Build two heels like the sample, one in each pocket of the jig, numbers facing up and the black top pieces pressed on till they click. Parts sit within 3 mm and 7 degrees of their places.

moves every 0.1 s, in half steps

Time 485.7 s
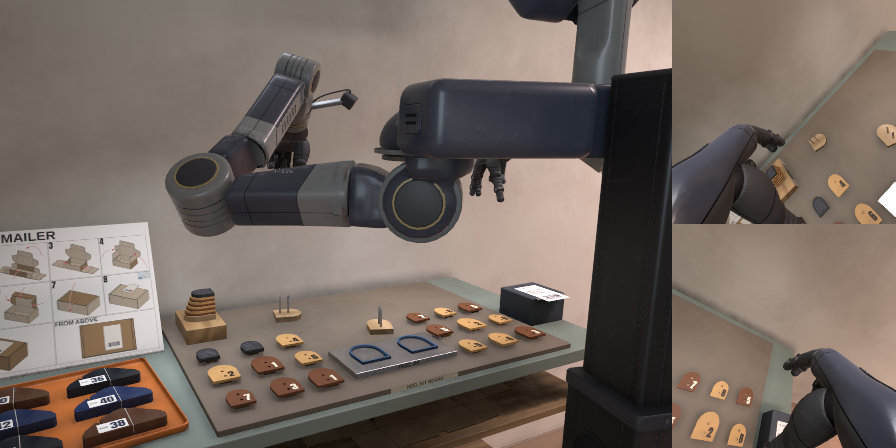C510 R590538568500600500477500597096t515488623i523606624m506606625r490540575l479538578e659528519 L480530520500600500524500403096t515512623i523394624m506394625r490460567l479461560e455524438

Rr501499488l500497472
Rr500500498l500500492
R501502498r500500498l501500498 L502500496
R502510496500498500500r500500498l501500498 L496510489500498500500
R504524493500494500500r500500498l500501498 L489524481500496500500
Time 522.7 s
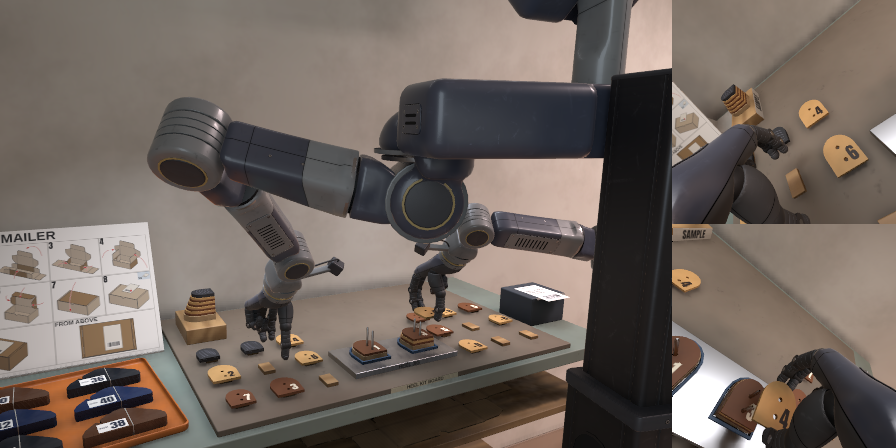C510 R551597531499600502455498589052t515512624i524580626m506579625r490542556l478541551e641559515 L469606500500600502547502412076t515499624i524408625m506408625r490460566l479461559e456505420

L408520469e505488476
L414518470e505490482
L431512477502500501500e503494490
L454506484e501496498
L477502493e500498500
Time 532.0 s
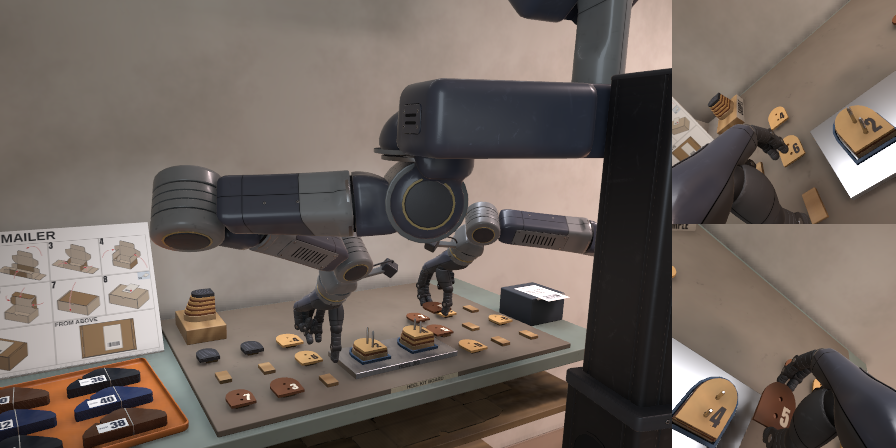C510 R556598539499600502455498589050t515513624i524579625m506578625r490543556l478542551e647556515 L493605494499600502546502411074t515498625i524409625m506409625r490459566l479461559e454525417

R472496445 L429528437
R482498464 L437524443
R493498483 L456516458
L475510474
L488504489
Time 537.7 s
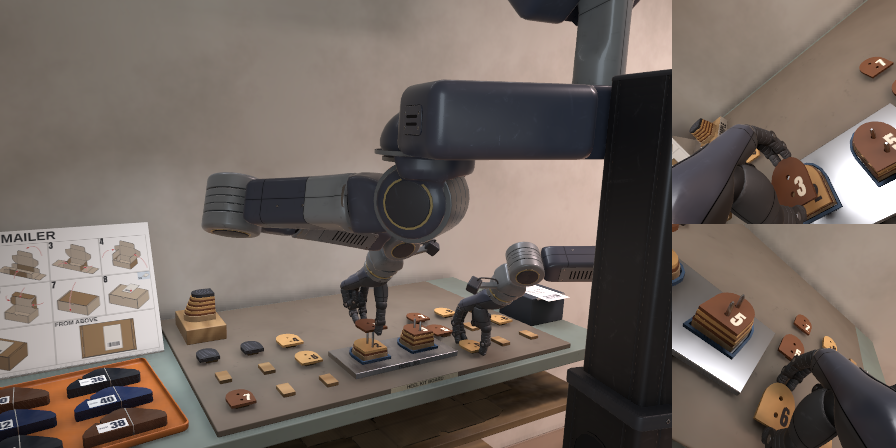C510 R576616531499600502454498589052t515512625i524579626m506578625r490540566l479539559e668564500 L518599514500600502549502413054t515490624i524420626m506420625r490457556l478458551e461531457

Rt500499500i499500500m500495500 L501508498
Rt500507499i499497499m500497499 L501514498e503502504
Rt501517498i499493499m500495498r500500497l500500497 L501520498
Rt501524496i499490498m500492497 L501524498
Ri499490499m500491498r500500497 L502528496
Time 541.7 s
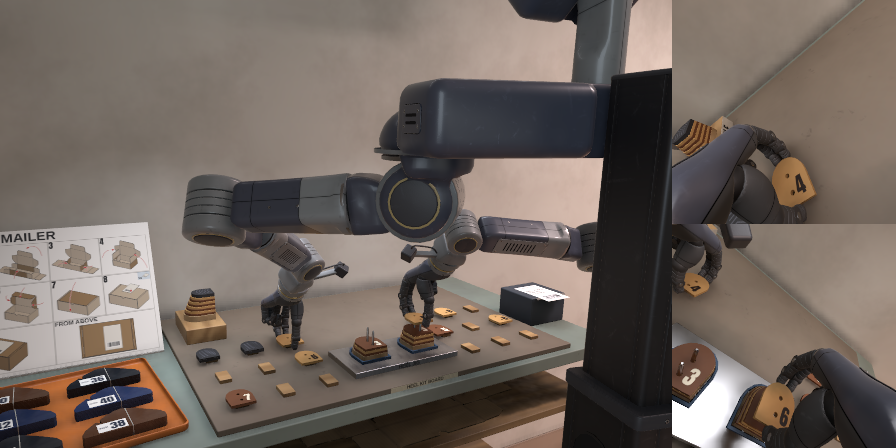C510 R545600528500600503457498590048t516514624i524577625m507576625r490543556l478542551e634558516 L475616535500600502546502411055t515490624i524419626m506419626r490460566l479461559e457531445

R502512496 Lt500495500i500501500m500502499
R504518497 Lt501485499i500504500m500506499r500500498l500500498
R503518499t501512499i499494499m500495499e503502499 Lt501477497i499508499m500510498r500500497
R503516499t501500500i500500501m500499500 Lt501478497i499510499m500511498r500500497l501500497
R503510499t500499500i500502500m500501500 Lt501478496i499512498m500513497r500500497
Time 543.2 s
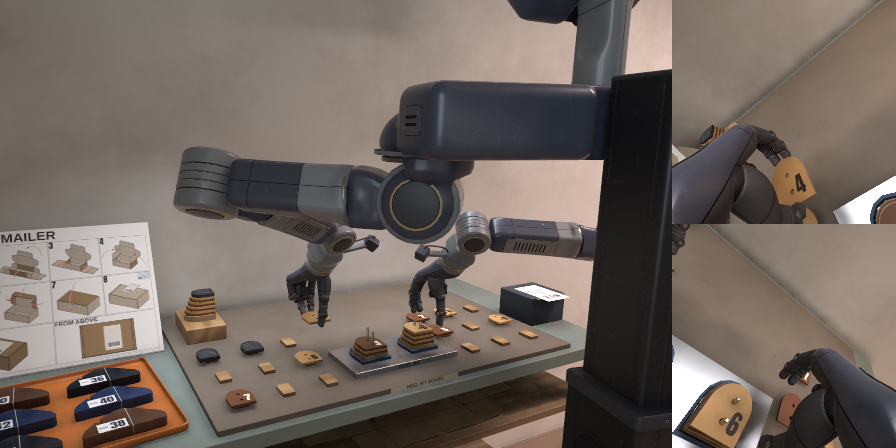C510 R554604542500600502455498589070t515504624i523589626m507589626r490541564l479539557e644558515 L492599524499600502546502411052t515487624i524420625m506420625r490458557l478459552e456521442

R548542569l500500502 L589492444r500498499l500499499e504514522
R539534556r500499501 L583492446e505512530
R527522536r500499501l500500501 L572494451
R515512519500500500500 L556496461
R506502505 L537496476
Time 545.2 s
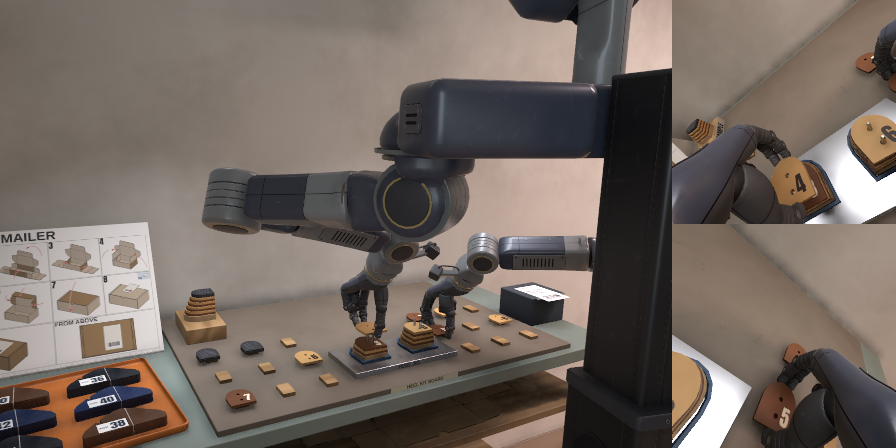C510 R562616553499600502454498589053t515511624i524580626m507579625r490540566l479539559e652561511 L518601514500600501547501412052t515487624i524420625m506420625r490457556l478458551e461529458

Rt501522497i499493499m499490498r500500497l501500497 L501518498
Rt501523496i499490498m500489497r500500497 L504522497
Rt501523496i499488498m500487497r500500497l501501497 L503524499t501483498i498508499m500509498
Rr500500497 L501520498t500494500i499503500m500503500
Rr500500497l500500498 L501512498t500501500i500499500m500499500
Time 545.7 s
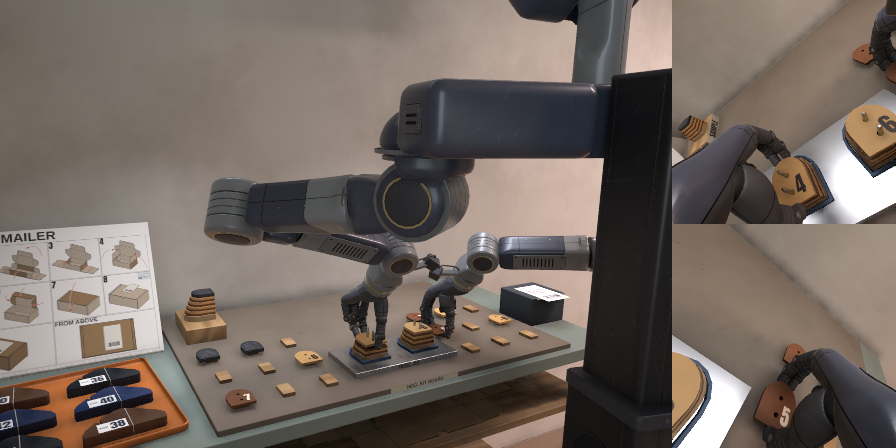C510 R562616553499600502454498589050t515514624i524580625m506578625r490540561l479540555e652561511 L518607514500600501547501412054t515489624i524419625m506420625r490457556l478458551e462533458

Rr500500497l500500498 Lt500502500i501498500m500498500
R502496496 Lt500503500i501497500m500497500
R501488498r500501497l500501498 L501498498t500503500i500496500m500496500
R501474498e503484508 L501494498t500506500i500494500m500492500r500502504l501502503
R501450498e504474515 L499480497m500494500r500501503l501503504
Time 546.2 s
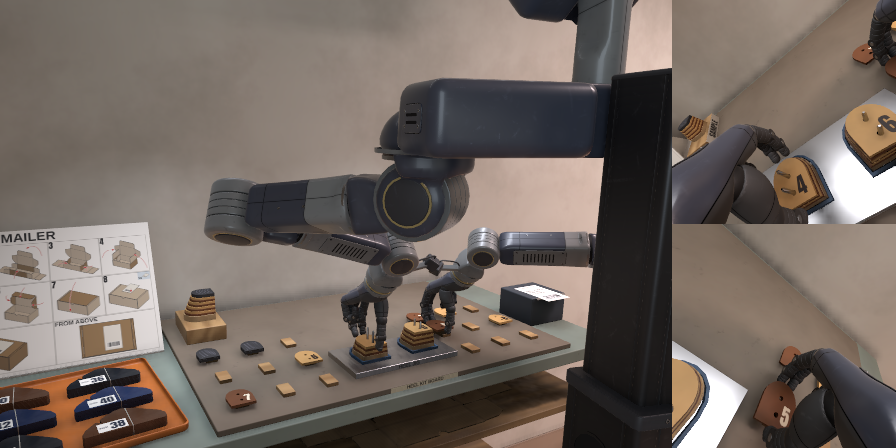C510 R562612553499600502454498589050t515514624i524580625m506578625r491541557l479540552e652560511 L518606514500600501547501412067t515494624i524413625m506412625r490458558l478459553e462533458

R498430495t502523496r499501499l500501499e500470518 L495466493t500501500i499499500m500499500r500502507l500501503e493472492
R481422479e487468522 L477456479t500498500i499501500r500501504l500501502e480460468
R462426461e468470524 L456456462r500500504l500500502e472454436
R442448442r500501499e448482523 L436480450i500501500r500500502e466462407
R430472429e433492518 L426504443r500500502l500500502e471470389
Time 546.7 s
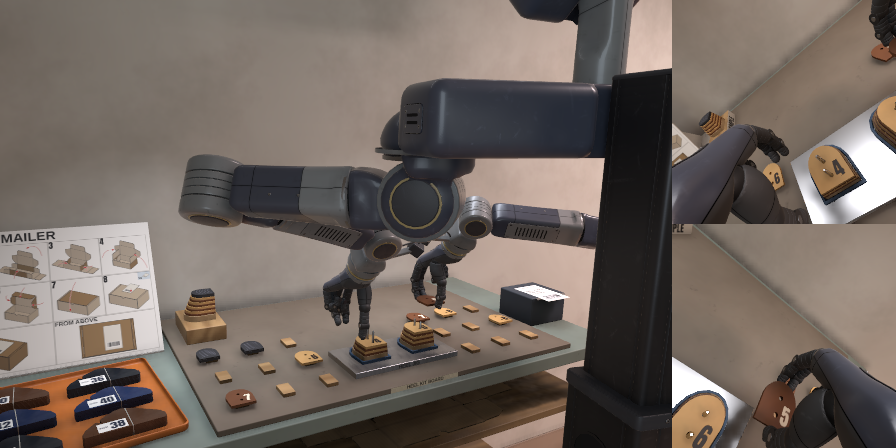C510 R552595544499600502454498589050t515514624i524580625m506578625r490542556l478541551e646553517 L507598505500600501547501412065t515494624i524413625m506413625r490459564l478460556e456524445

R426488425500500500500e424498513 L421518438r500500502e481474383
R425494426e420500507 L421520438502500501500r500500502l500500502e492470382
R427502427e417504501 L423520439r500501501
R431508427e418504494 L425518440
R438512433e424504491 L422518441l501500501
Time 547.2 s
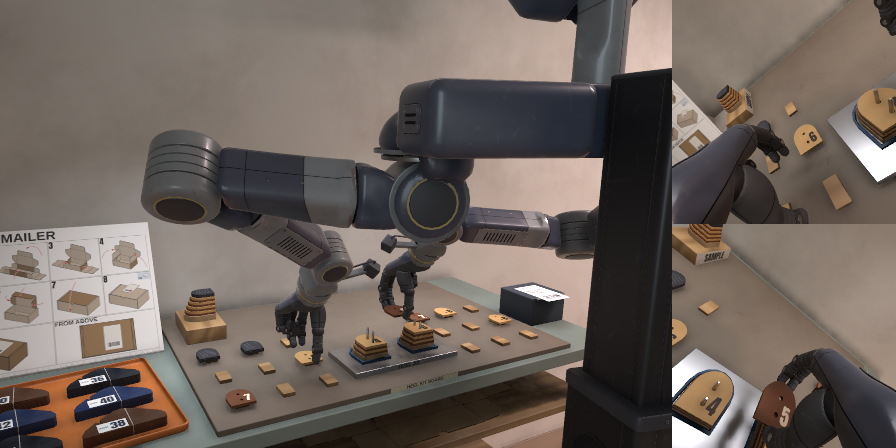C510 R532595524499600502454498589050t515514624i524580625m506578625r490542556l478541551e624553518 L485604489500600502547502412065t515493624i524413625m506413625r490460566l478460559e455515413

R446512443e435504487 L422518441
R463508461e454506488 L423520439
R479504476e474502494 L425520440
R493502487 L431516445
L439514452
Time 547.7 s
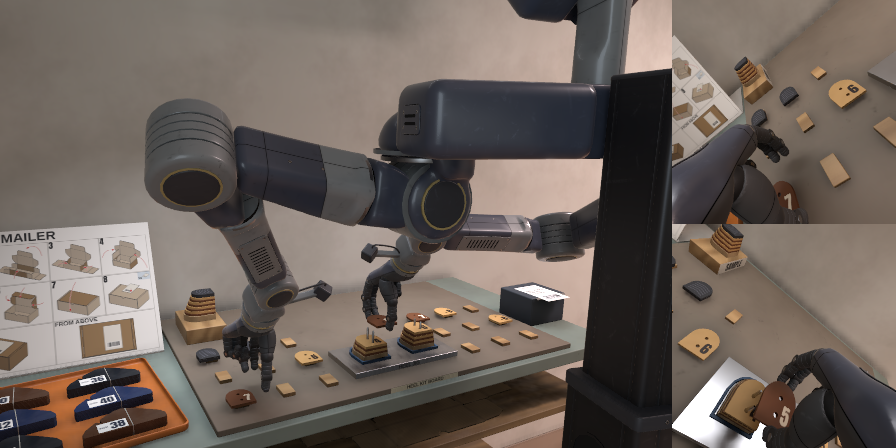C510 R524597516499600502454498589050t516514624i524580625m506578625r490542556l478541551e613553516 L465609474500600502547502412065t515493624i524413625m506413625r490460566l479460559e463508392

L455510464499500502500
L473506478
L488502489
hold
hold
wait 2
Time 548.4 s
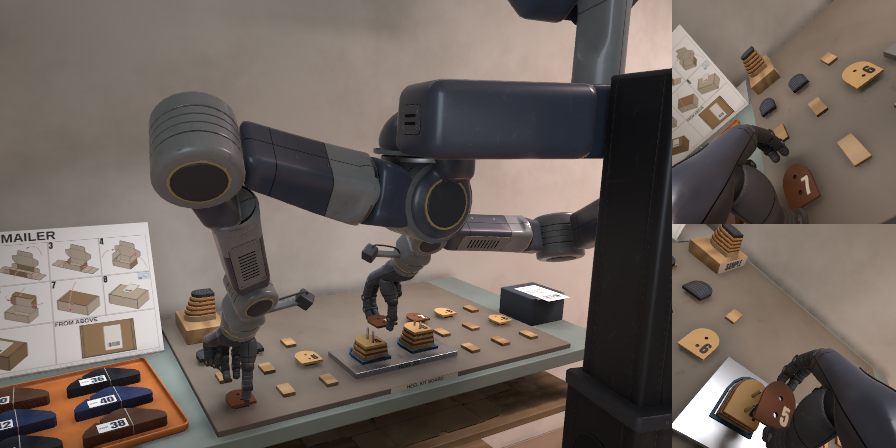C510 R524597517499600502454498589050t516514624i524580625m506578625r490542556l478541551e613553516 L459611470499600502547502412065t515493624i524413625m506413625r490460566l479460559e465506389

R492500494 L503498499500494500500t500496500i500504500m500504500
R483500489 L503498499500488500500t500495500i500503500m500503500
R478500487499500502500 L503498499500480500500t500497500i500503500
R479502487 L503498499500474500500t500494500i500503500m500503500
R487504491 L504498497500470500500t499500500i500501500m501501500
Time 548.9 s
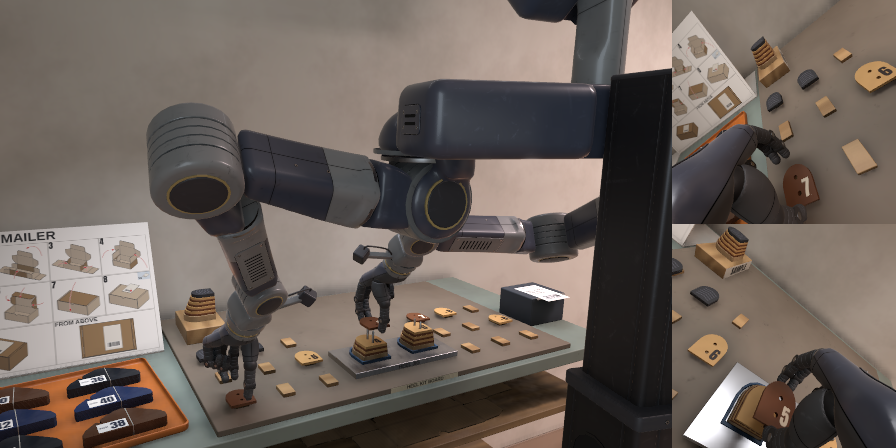C510 R520598514499600501454498589050t516514624i524580625m506578625r490542556l478541551e608554514 L459611470499600501559502419057t515489624i524417625m506416625r490460566l479460559e465509388

R496504496500500500500 L504498497502466501500
R499504497 L503498499502464501500i500499500m500499500e495540502
R501506498 L503498499500464500500t500501500
R503508499 L503498499500464500500
R503510499 L504500497500464500500
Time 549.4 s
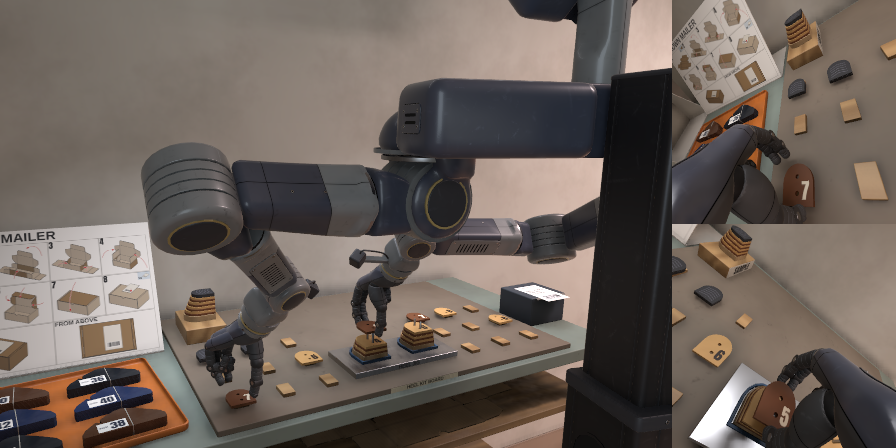C510 R519600514499600501454499589050t516514624i524580625m506578625r490542556l478541551e607554514 L459610469499600502582502443057t515489624i524417625m506417625r490460566l479460559e464520387

R503516499 L503500499499462502500
R504524497t501517498i499491499m501491498 L503500499499462502500e485538530
R503524499t500506500i499497500m500497500e501506498 L503498499500464500500
R502518501t500499500i500501500m500501500 L503498499498464499500
R503508499t500498500i500502500m499502500 L503498499500464500500
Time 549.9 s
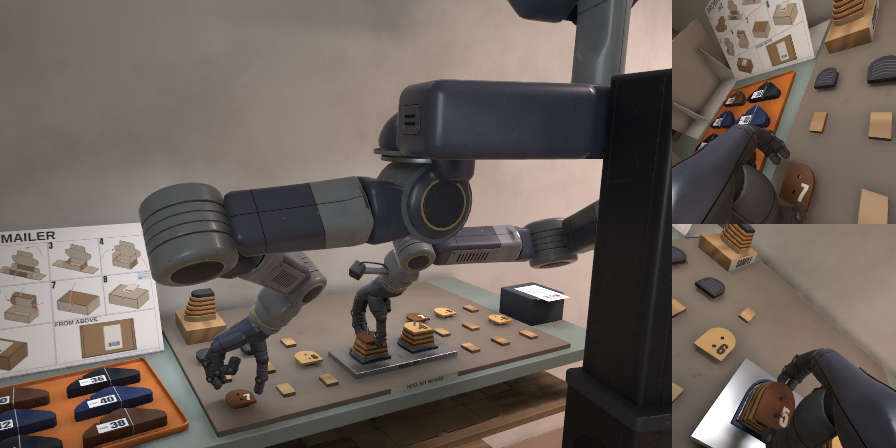C510 R519606514499600501454499589053t515512625i524580625m506579626r490542556l478541551e608556513 L459610469498600501597502475057t515489624i524417625m506417625r490460566l479460559e461530394

R502502496t500497500i500504500m500503500 L503500499500464500500
R502498496t500497500i500504500m500504500 L504500497500464500500
R503492499t500494500i500507500m500509500r500500503l500499502 L504498497500464500500
R504476502t500496500i500504500m500506500r500499504l500498505 L501498498499464502500e495532536
R510460507t499500500i500499500m500501500r500498507l500499504 L503498499497464501500
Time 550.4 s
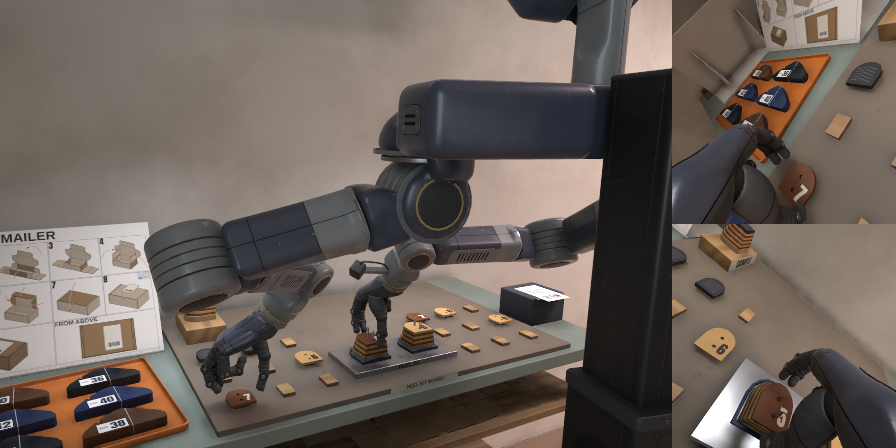C510 R519604514499600501454498589067t515506625i524588625m506588626r490542559l478540554e608556513 L459610469498600500600502509057t515489624i524417625m506417625r490460566l479460559e460540401

R526452529t500502500i500498500r500500504 L503500499498464499500
R545452552r500500503l501500502 L503500499500464500500
R561466571r500500502e566482524 L503498499500468500500e501524525
R570486580r500500502l500500502e578488519 L503498499500472500500
R571496585r500500502l500500502e580496511 L501498498500478500500e499508520
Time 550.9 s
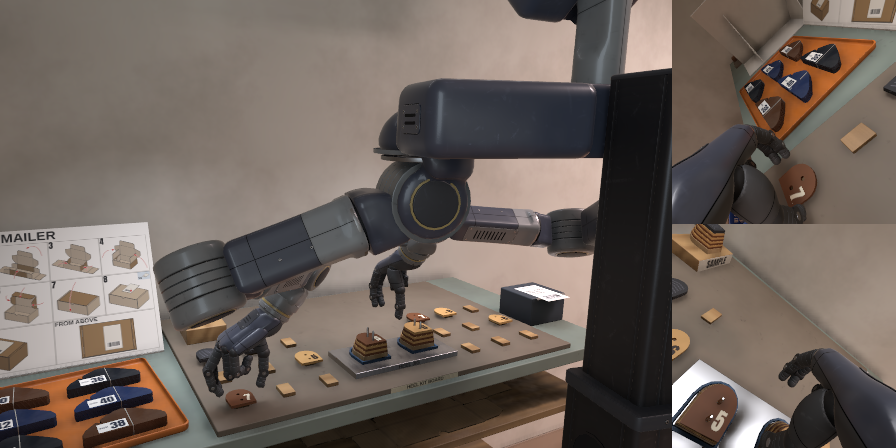C510 R531594529499600501454498589063t515508625i524586625m506586626r490541564l479540557e622552518 L459611469499600499592502539057t515489624i524417625m506417625r490460566l479460559e460548408

R571498585e576500505 L503498499500484500500
R570502584r500499501e572500500 Le496498512
R570506584e564500497
R570514584l501499501e560502492
R570522582e552504490
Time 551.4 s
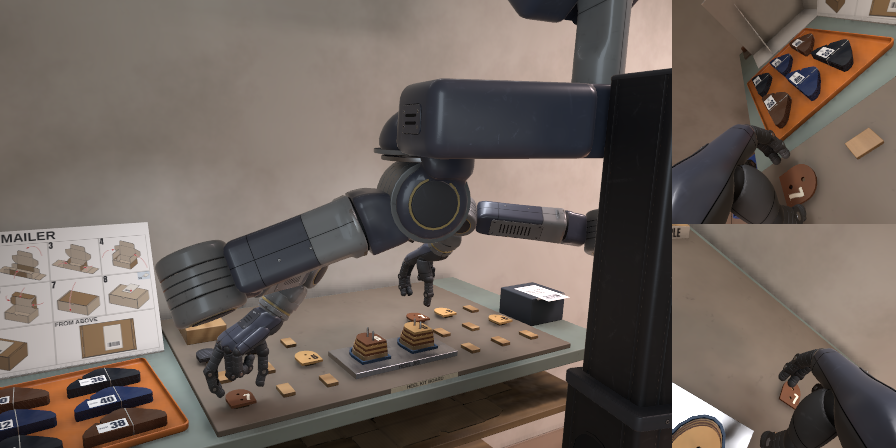C510 R550596553499600501454499589063t515508625i524586625m506586626r490540566l479539559e641552518 L460610469499600499589502546057t515489624i524417625m506417625r490460566l479460559e460548410

R569526582e546504489
R569524582e538502490
R569524582e531500491
R569524582e523500494
R566524578e516502495
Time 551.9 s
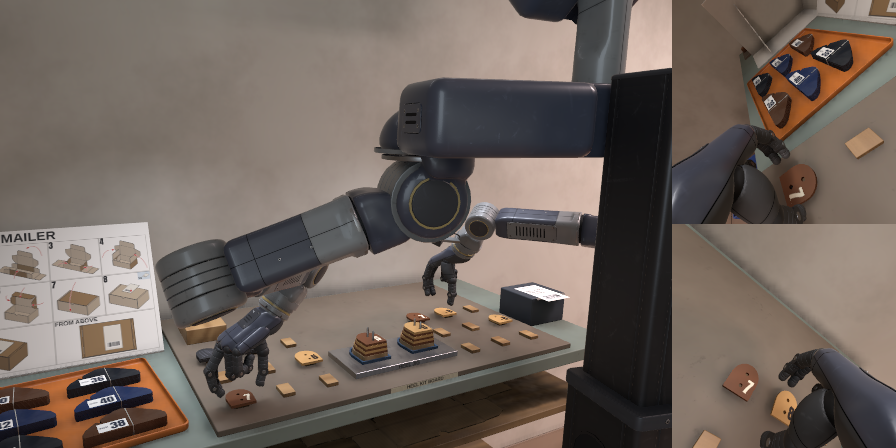C510 R568603576499600501453499589063t515508625i524586625m506586626r490540566l479539560e651552516 L460610469499600499589502546057t515489624i524417625m506417625r490460566l479460559e460548410

R561520571e511500496
R544514551e503498499
R528508530e500498500
R514504512503500499500 L502500496
R505500503
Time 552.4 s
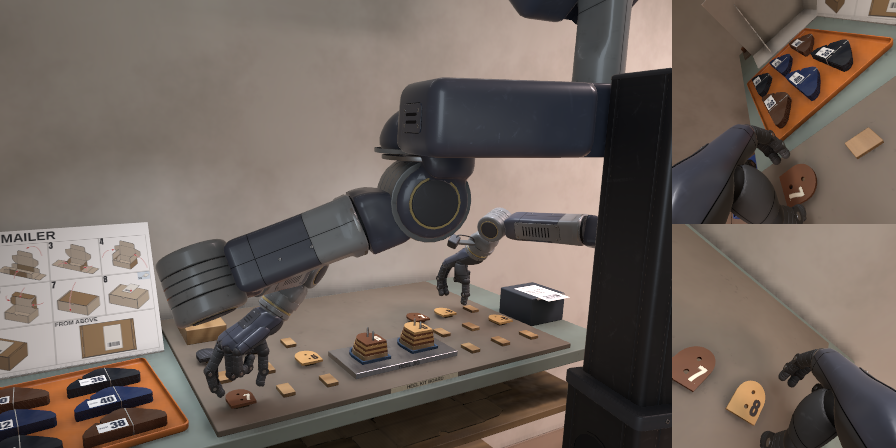C510 R578607588499600501453498588063t515508625i524586625m506586626r490540566l479539560e653552515 L460611469499600499589502546057t515489624i524417625m506417625r490460566l479460559e460548410

hold
hold
R504486493 L501490503499504502500e493488510
R508470488 L502478505499510502500e486468511
R513446482 L502462510502520501500e483448507
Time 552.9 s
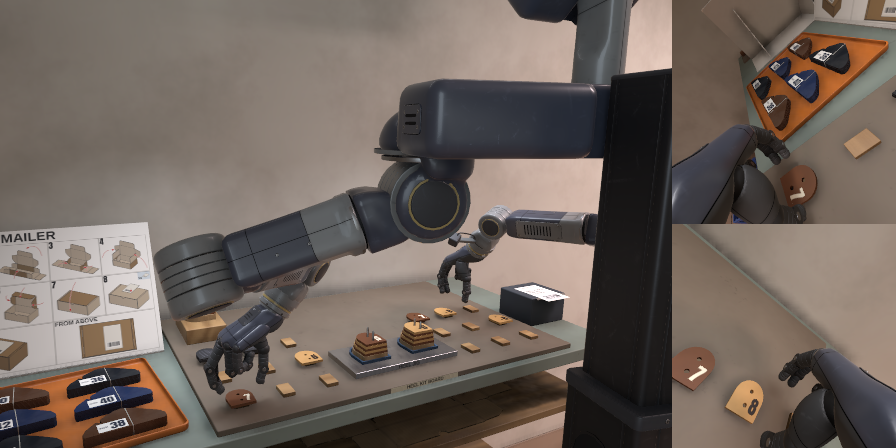C510 R579604587499600502454498589063t515508625i524586625m506586626r490540566l479539560e654551515 L460609470498600499590502543057t515489624i524417625m506417625r490460566l479460559e458545411

R518424473 L503448513502528501500e486444497
R522408469 L502438514500532500500e490448493
R524404465 L503434517500534500500e494452490
R528408458 L504434520500536500500e495448488
R533418447 L504434520500538500500
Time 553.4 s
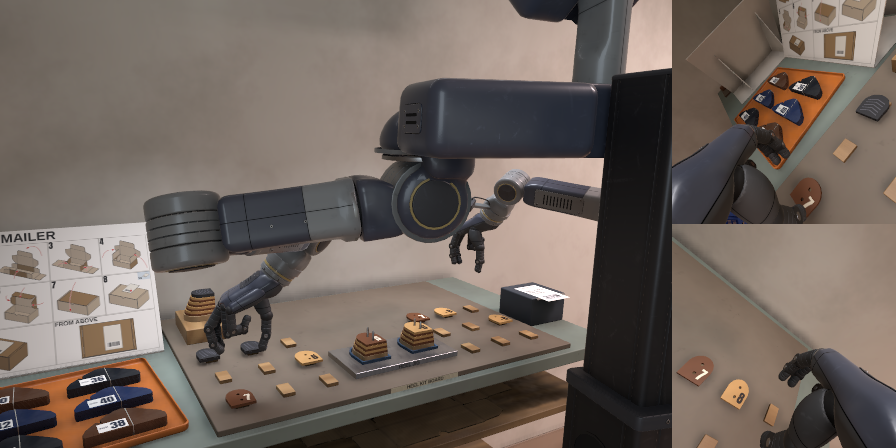C510 R584581579499600502454497589063t515508625i524586625m506586626r490540566l479539560e664542514 L460593475498600500599502514057t515489624i524417625m506417625r490460566l479460559e456530408

R541446436 L502434519500538500500
R544474430e552496468 L502438519500536500500
R537494445e542502470 L503448517500536500500
R524504465 L502458519500536500500
R511506483 L502470519500536500500
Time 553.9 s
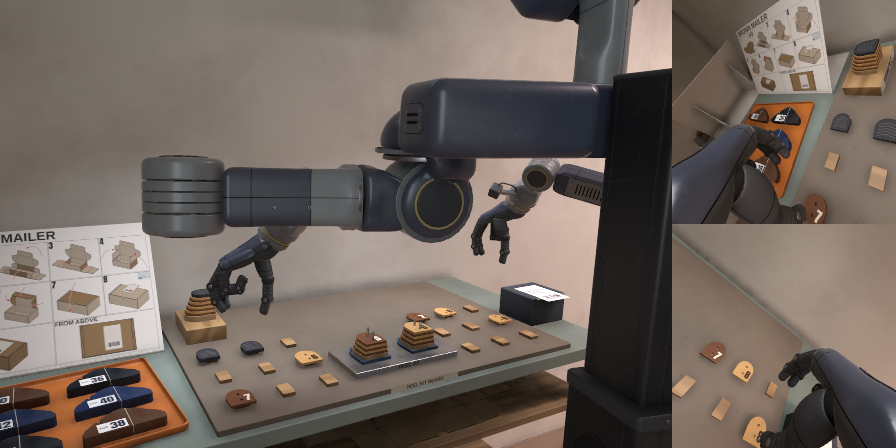C510 R594574564499600502454497589063t515508625i524586625m506586626r490540566l479539560e676541507 L460577480498600500598502479057t515489624i524417625m506417625r490460566l479460559e457519402

L502478519501536498500
L502484519503536499500e511488474
L502488519502536501500
L502490519502536501500
L502494519500536500500
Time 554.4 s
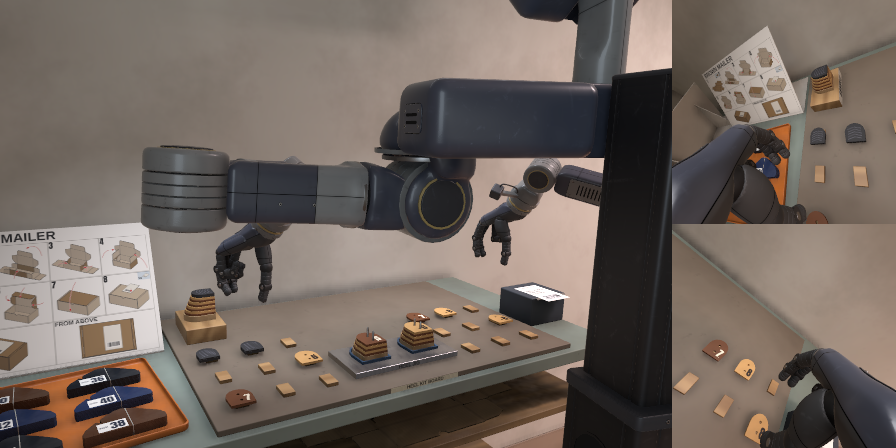C510 R594575564499600502454498589063t515508625i524586625m506586626r490540566l479539560e676542506 L460573486498600501585502447057t515489624i524417625m506417625r490460566l479460559e460517396

L503498517500536500500
L502498519502536501500
L502500519502536501500e505500489
L503502517500536500500
L502502514500532500500
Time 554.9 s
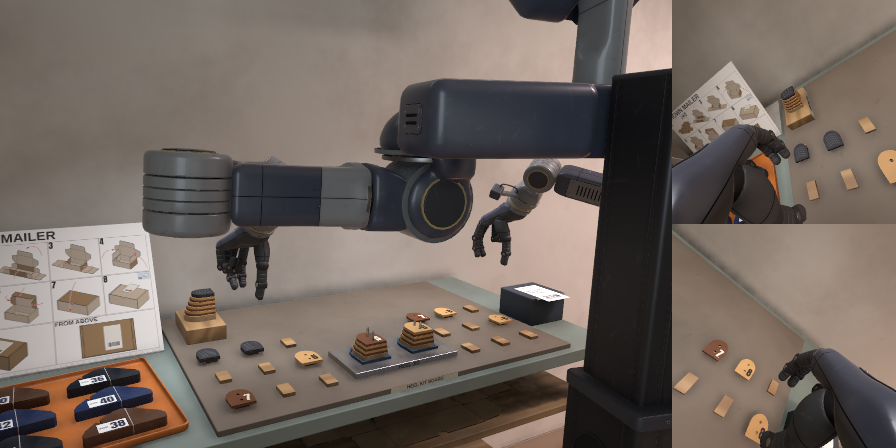C510 R594575564499600502454498589063t515508625i524586625m506586626r490540566l479539560e676542506 L461574491498600501562502421057t515489624i524417625m506417625r490460566l479460559e461517392

L502502514501528498500
L502502510501522498500
L501502507502516501500
hold
L501498498500502500500
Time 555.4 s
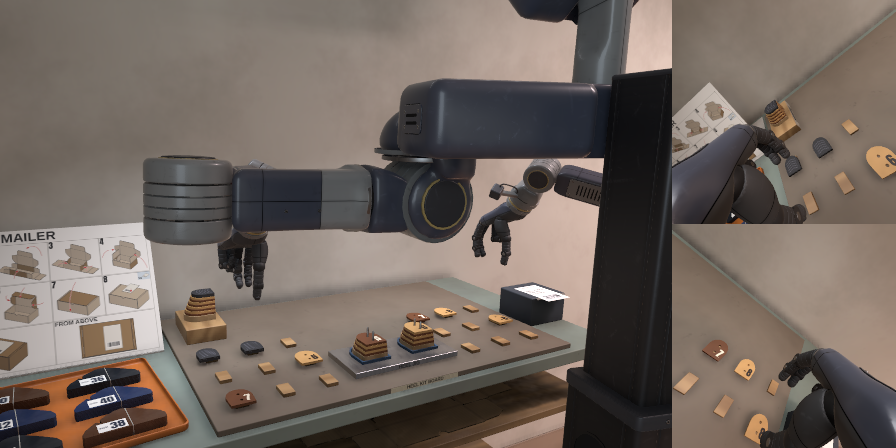C510 R594575564499600502454498589063t515508625i524586625m506586626r490540566l479539560e676542506 L461574495499600502547502412057t515489624i524417625m506417625r490460566l479460559e462519392

hold
L501498498
B500501501
B502505510
B504512527
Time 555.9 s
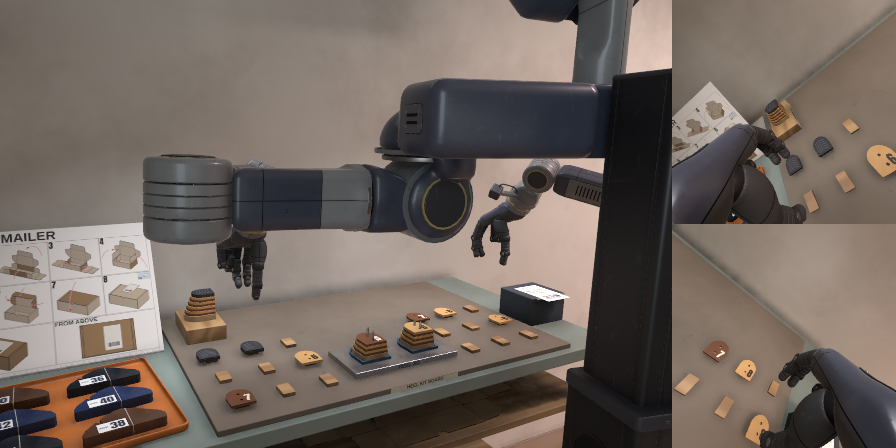C510 R592575564499600502453498588063t515508625i524586625m506586626r490540566l479539560e674542508 L460574493499600502548502412057t515489624i524417625m506417625r490460566l479460559e461519390

B506519544
B507524555
B507526558
B507524553
B505518541
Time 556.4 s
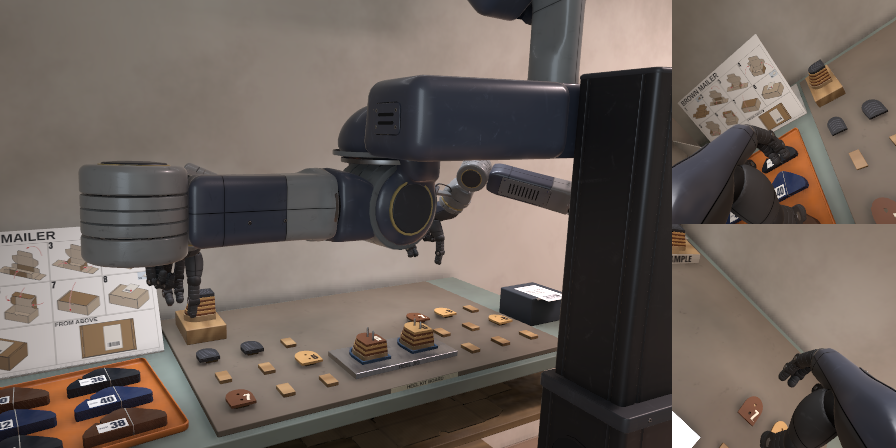C510 R550575563499600502437498577063t515508625i524586625m506586626r490540566l479539560e643542523 L433575468499600502564502423057t515489624i524417625m506417625r490460566l479460559e456519367

B503510523
hold
hold
R504500501
hold
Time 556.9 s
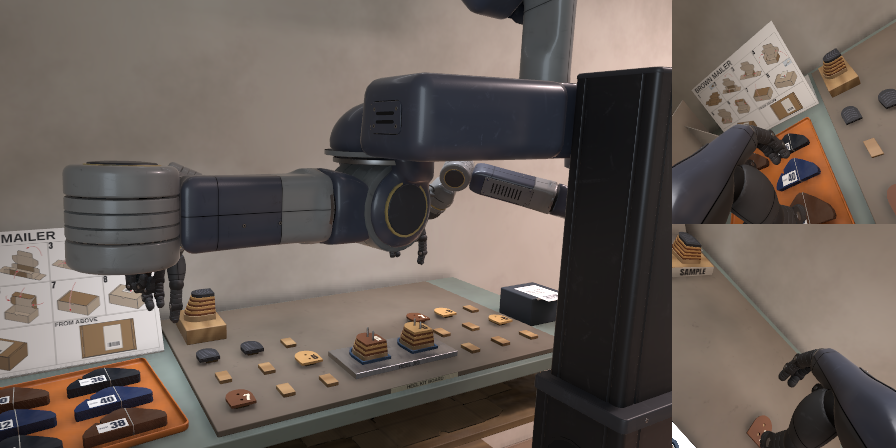C510 R543575562499600501434498575063t515508625i524586625m506586626r490540566l479539560e636542525 L431574462498600501566502425057t515489624i524417625m506417625r490460566l479460559e455519363

hold
hold
hold
hold
hold
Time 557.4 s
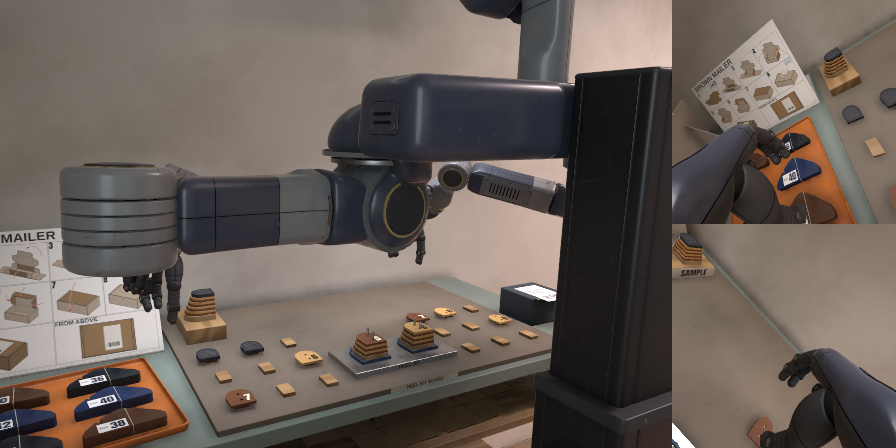C510 R542574561499600502434498575063t515508625i524586625m506586626r490540566l479539560e636542526 L430574462499600502567502425057t515489624i524417625m506417625r490460566l479460559e455519362

hold
R490504487t500499500i500501500m500501500
R477508472500502500500
R466514457500504500500
R456520447500504500500
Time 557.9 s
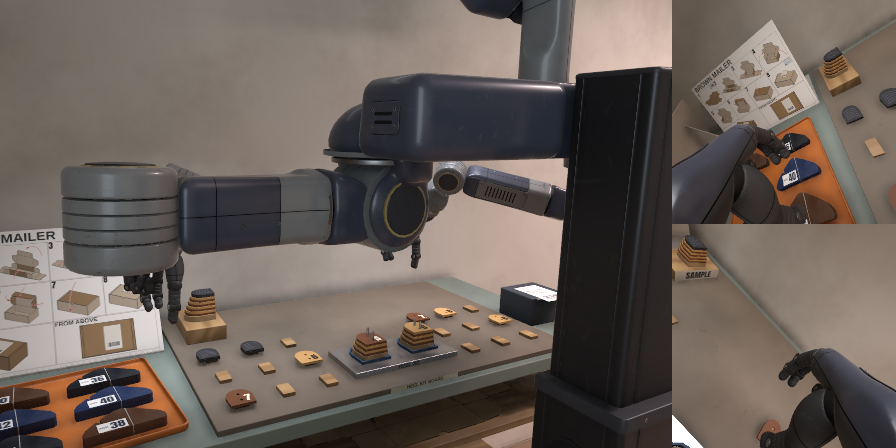C510 R538576556499600501435498576064t515507625i524587625m506587626r490540566l479539560e633543527 L430574462499600501567502425057t515489624i524417625m506417625r490460566l479460559e455519363

R444524436500504500500e447508515
R436528427500506500500e433510516
R433528424500506500500e425512514
R433528424500506500500e420514510
R435528423500506500500e414514505
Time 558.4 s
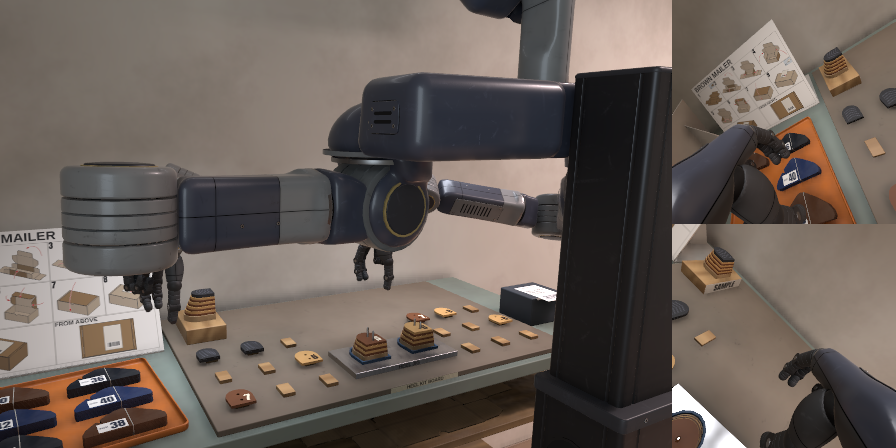C510 R520584537499600501439498579065t515507625i524587625m506587626r490540566l479539560e614546530 L430574462499600501567502425057t515489624i524417625m506417625r490460566l479460559e455519363

R436528424500506500500e409516498
R435528426502506501500e409514493
R435528426502506501500e407512486
R436528424500504500500e406514477
R436528424500504500500e407512470
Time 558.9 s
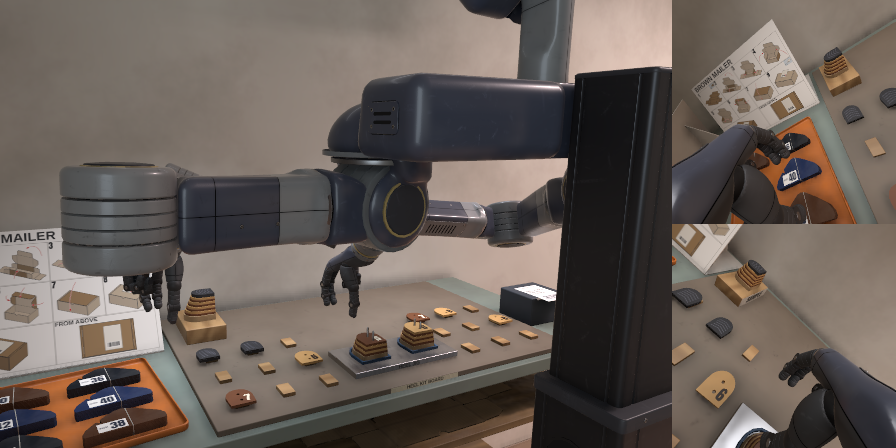C510 R502592517499600502443498582065t515507625i524587625m506587626r490540566l479539560e589550527 L430574462499600501567502425057t515489624i524417625m506417625r490460566l479460559e455519363

R435528426499506502500e409510464
R435528426499506502500e410510457
R436528424500506500500e413508451
R436526424502506501500e416506444
R435526426502506501500e420504437
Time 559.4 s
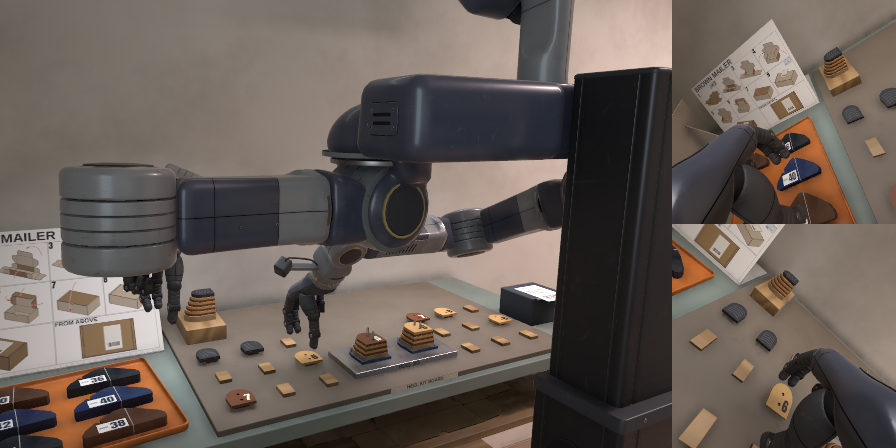C510 R483600496500600502448498585065t515507625i524587625m506587626r490540566l479539560e565552515 L430574462499600501567502425057t515489624i524417625m506417625r490460566l479460559e455519363

R435528426e425502431
R436528424499504502500e429498426
R438526425500506503500e433496419
R444524433500506503500e441492421
R452520443499504502500e453494426
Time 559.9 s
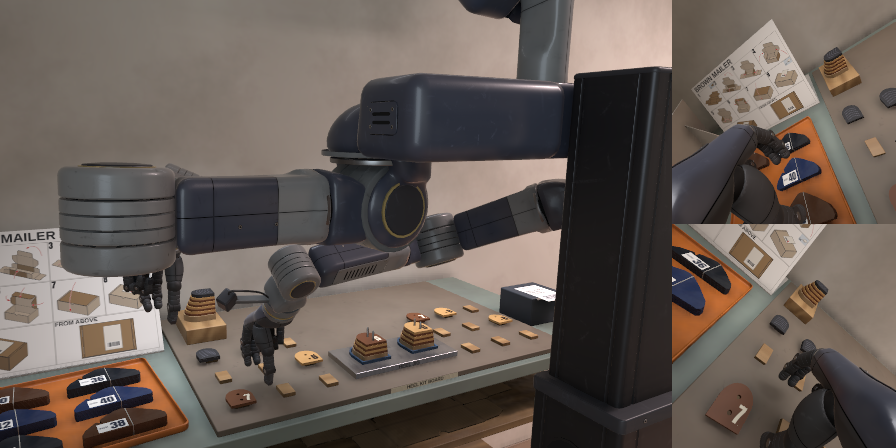C510 R466608477499600502452498588065t515507625i524587625m506587626r490540566l479539560e546551494 L430574462499600501567502425057t515489624i524417625m506417625r490460566l479460559e455519363

R463514457500504500500
R475510468502502501500
R489504482
hold
hold
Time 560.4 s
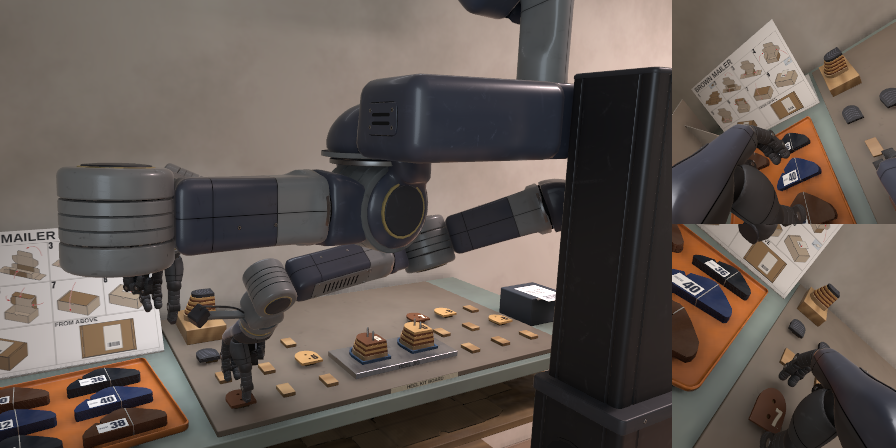C510 R459611469499600502454498589065t515507625i524587625m506587626r490540566l479539560e540551484 L430574462499600502566502425057t515489624i524417625m506417625r490460566l479460559e455519363

hold
hold
R503510500
R503520500t500503500i500496500m500496500
R503524500t500504500i500495500m500495500
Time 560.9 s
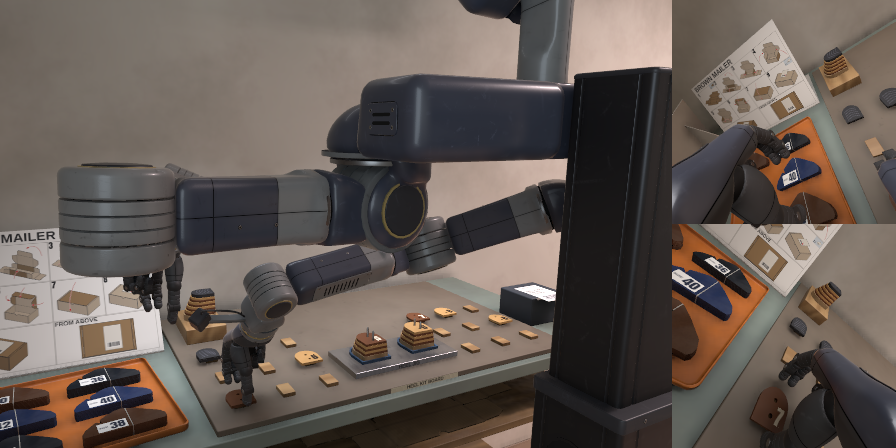C510 R459613470499600502454498589063t515508625i524586625m506586626r490540566l479539560e541552483 L430574462499600502567502425057t515489624i524417625m506417625r490460566l479460559e455519363

R503520500t500504500i500495500m500495500
R503512500t500504500i500495500m500495500
Rt500504500i500495500m500495500
Rt500504500i500495500m500495500
Rt500504500i500495500m500494500
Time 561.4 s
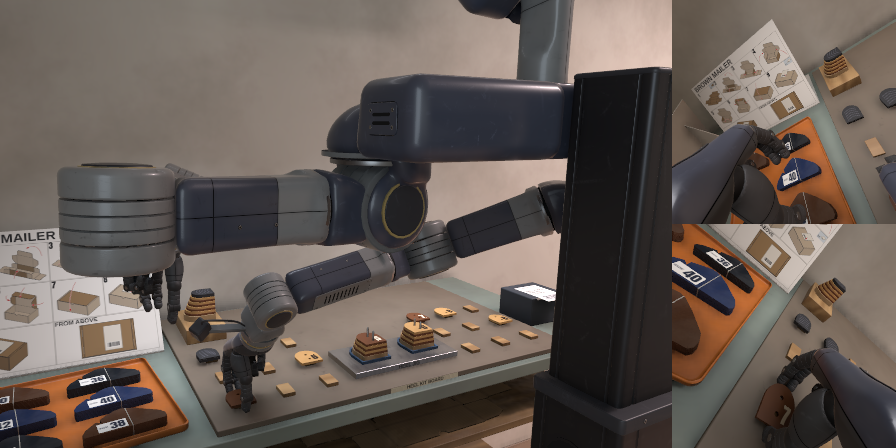C510 R459616470499600502454498589050t515513625i524578625m506578626r490540566l479539560e541553483 L430574462499600502567502425057t515489624i524417625m506417625r490460566l479460559e455519363

Rt500499500i500501500m500494500
Rt500508499i500497500m500497499l500500499
Rt501517498i499493499m500495498r500500497l500500498
R503496497t501524496i499489498m500492497l501500497
R501486498m500490497r500500497
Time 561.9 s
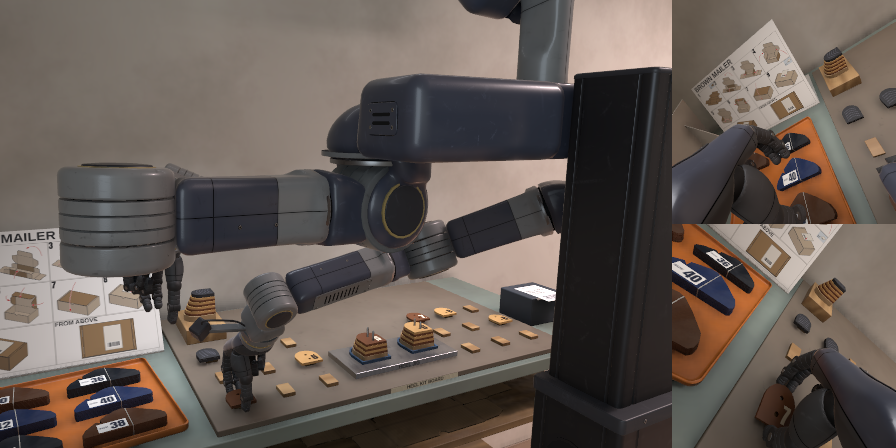C510 R459616470499600502454498589047t515515624i524577625m506576625r490540564l479539558e541553483 L430574462499600502567502425057t515489624i524417625m506417625r490460566l479460559e455519363

R503472500t501523496i499488498m500488497r500500497l501500497
R509450505r500500497
R518432513r500500497l500500498e504474535
R537432534500496500500r500500497l500500498
R557444554498492499500
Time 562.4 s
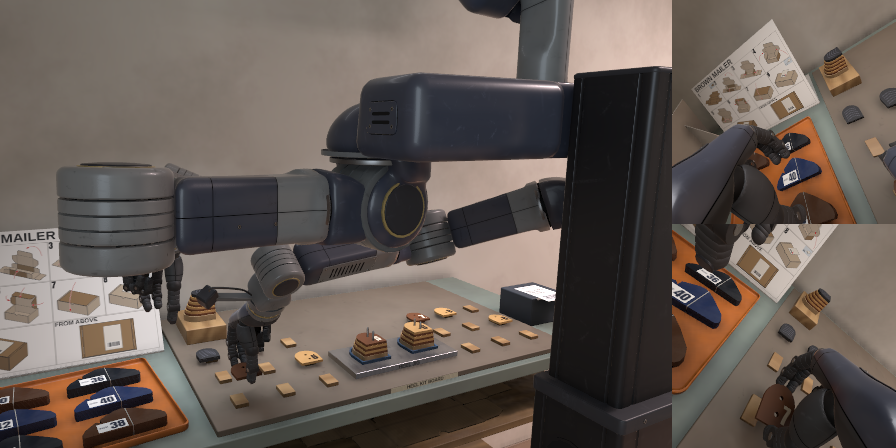C510 R463603473499600502453497588046t515515625i524576625m506575625r490540559l479539554e543549491 L430574462499600502566502425057t515489624i524417625m506417625r490460566l479460559e455519363

R570462566498490499500r500501498l500501498
R576474571500490500500e568506587
R578480572500490500500e574502582
R575478572500490500500t502523495r499501499l500501499e582502573
R575478572501490498500e587502564
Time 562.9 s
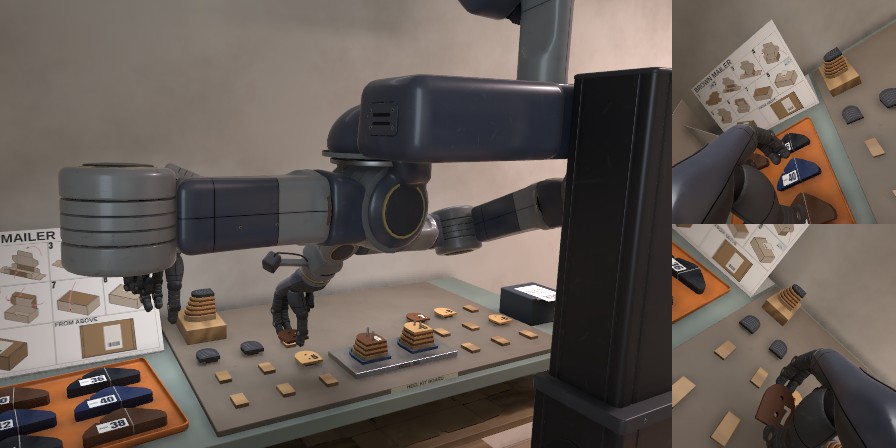C510 R482595492498600502445498583046t515515624i524576625m506575625r490541557l479540552e563550515 L430574462499600502566502425057t515489624i524417625m506417625r490460566l479460559e455519363

R578480572500490497500e591502557
R578482572498490499500t502523496i498488498r500501499l500501499e596498551
R575480572500490500500e597494544
R569480564500492500500e590494533
R559482554500492500500e580496521
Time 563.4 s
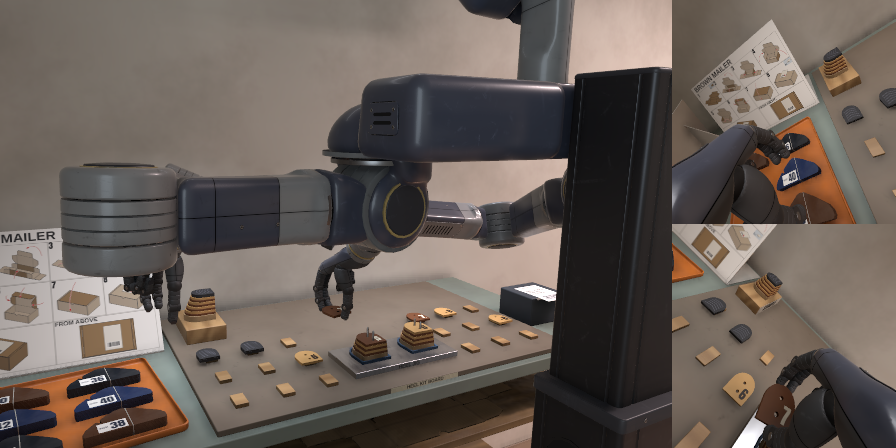C510 R502590512498600501437498578046t515515624i524576625m506575625r490542556l478542551e589550527 L430574462499600502566502425057t515489624i524417625m506417625r490460566l479460559e455519363

R541488538e556496511
R527492523501496498500
R515496510
hold
hold
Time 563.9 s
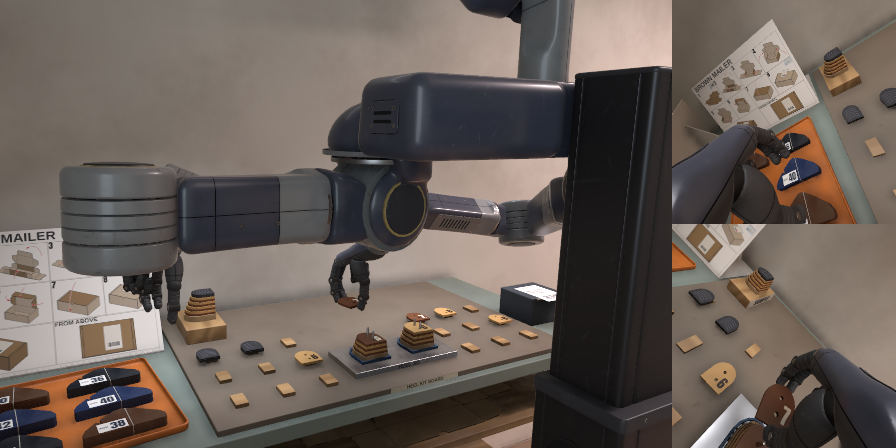C510 R508588518499600502434498575046t515515624i524576625m506575625r490542556l478542551e598549529 L430574462499600502567502425057t515489624i524417625m506417625r490460566l479460559e455519362

B500500499
B498495489
B495487472
B492480456
B491475445
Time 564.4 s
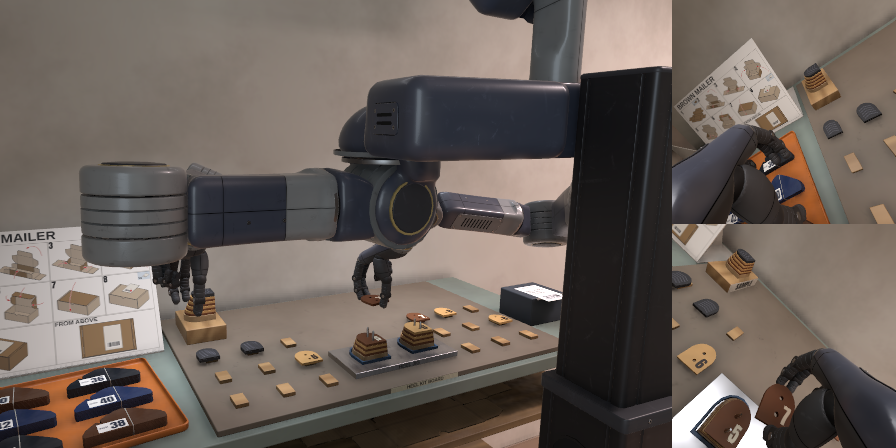C510 R524588524499600502442498582046t515515624i524576625m506575625r490542556l478542551e612549527 L441575476499600502559502419057t515489624i524417625m506417625r490460566l479460559e457519372

R509498502499500502500 B490473442
B491476447
B493482460
B496491478
hold
